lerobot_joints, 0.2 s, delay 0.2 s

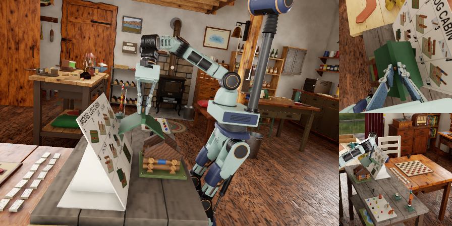R joints 2 65 76 73 -53 66 -26, 528 432 235, 1 36 -93, 100 1 1, 15. Torso joints 410. Base. Camera 562 1354 457, -15 -96 -23, -98 12 14
{"j1.pos": 1.8, "j2.pos": 64.7, "j3.pos": 75.8, "j4.pos": 73.1, "j5.pos": -53.2, "j6.pos": 65.7, "j7.pos": -26.4, "grip.pos": 11, "t1.pos": 410.1, "forward.pos": 0.0, "left.pos": 0.0, "turn_left.pos": 0.0}

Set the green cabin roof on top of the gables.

{"j1.pos": 4.7, "j2.pos": 62.0, "j3.pos": 74.3, "j4.pos": 85.8, "j5.pos": -54.1, "j6.pos": 58.3, "j7.pos": -18.7, "grip.pos": 0, "t1.pos": 410.2, "forward.pos": 0.1, "left.pos": 0.2, "turn_left.pos": 0.0}
